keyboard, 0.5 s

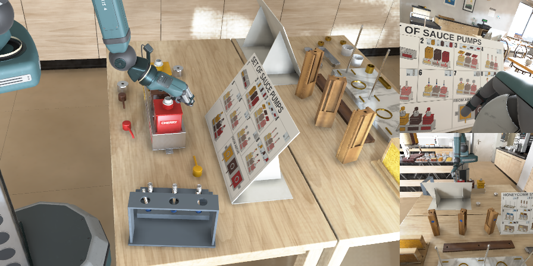R 1 734 1029, 36 87 34, 85 -15 -51, 17, tips 15 25 124, 15 69 126, 7 44 74. Base. Camera 1723, 4 64 77, 100 -7 0

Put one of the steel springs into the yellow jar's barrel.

> a33 f11 s110 k11 j10
